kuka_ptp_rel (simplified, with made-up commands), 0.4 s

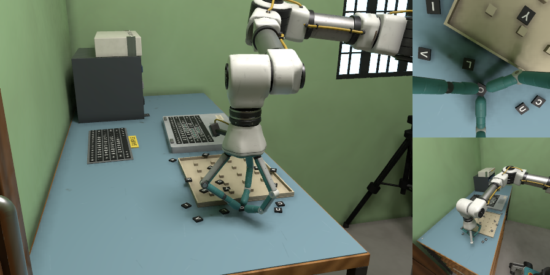R joints 105 16 -106 98 97 -76 -102, 583 46 -5, 0 0 -100, -100 -4 0, 13, tips 0 -11 167, 13 7 167, -12 6 167. Torso joints 281. Base. Camera 796 733 415, -19 -93 -33, -98 20 0

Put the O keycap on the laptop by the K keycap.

PTP_REL {A1 0.66, A2 1.12, A3 0.13, A4 0.82, A5 0.49, A6 -0.29, A7 2.08}
GRIP(0.0)
